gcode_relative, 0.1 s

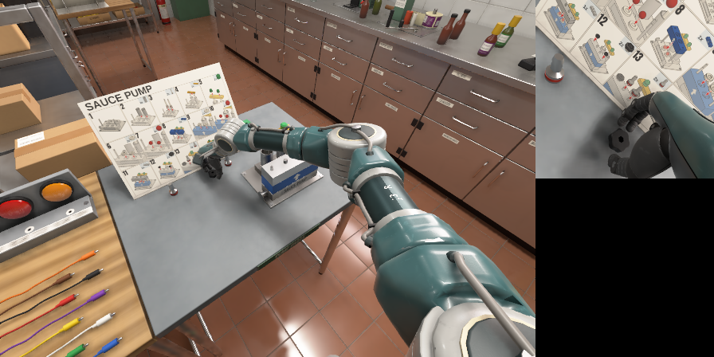R 707 -81 872, -1 2 -100, 91 42 0, 40, tips 15 20 124, 24 74 125, 6 75 125, -10 40 66, -22 39 59. Base. Head -23 49. Camera 127 -34 1471, 61 -26 -75, -39 -92 0

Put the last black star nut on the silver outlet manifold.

M100 (thumb) -0.1 1.2 0.0
M100 (index) 0.0 -1.4 0.0
M100 (middle) 0.0 -1.1 0.0
